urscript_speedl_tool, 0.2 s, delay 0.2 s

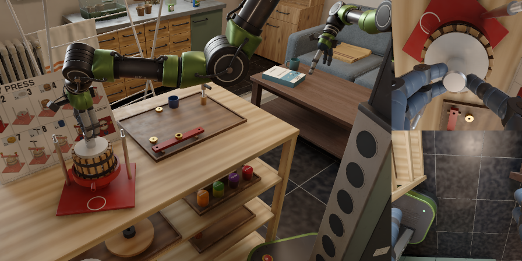R 556 574 1347, -3 100 4, 71 -1 70, 126, tips 0 -75 146, 12 74 147, -12 74 147. L -313 518 749, 3 100 -4, -66 5 75, 18, tips 0 18 145, 12 -19 146, -12 -17 146. Base. Camera 718, 0 56 83, 100 0 0

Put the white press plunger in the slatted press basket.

speedl(in_tool([0.000, 0.000, 0.000, 0.00, 0.00, 0.00]), a=5) # right
rq_move(0) # right
set_thumb([0.000, 0.000, 0.000]) # right
set_index([0.000, 0.000, 0.000]) # right
set_middle([0.000, 0.000, 0.000]) # right
speedl(in_tool([-0.001, 0.004, 0.108, 0.00, 0.00, 0.00]), a=5) # left
rq_move(247) # left
set_thumb([0.000, 0.000, 0.000]) # left
set_index([0.000, 0.000, 0.000]) # left
set_middle([0.000, 0.000, 0.000]) # left
set_base([0.000, 0.000, 0.00])
